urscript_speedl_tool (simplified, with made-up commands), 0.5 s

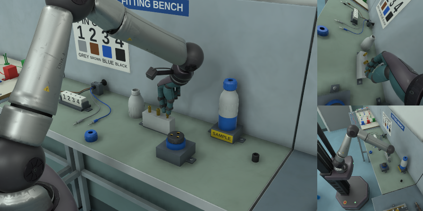R 14 516 981, 0 100 -1, -41 1 91, 2, tips 15 37 124, 23 54 125, 6 55 125, -10 40 63, -21 39 57. Base. Camera 604, -1 45 89, 100 3 0

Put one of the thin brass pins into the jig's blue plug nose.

speedl(in_tool([0.017, -0.066, -0.170, 0.00, 0.00, 0.00]), a=5)
rq_move(255)
set_thumb([0.000, 0.000, 0.000])
set_index([0.000, -0.002, -0.001])
set_middle([0.000, -0.002, -0.001])
set_ring([0.000, 0.002, -0.005])
set_little([-0.001, 0.002, -0.004])
set_base([0.000, 0.000, 0.000])
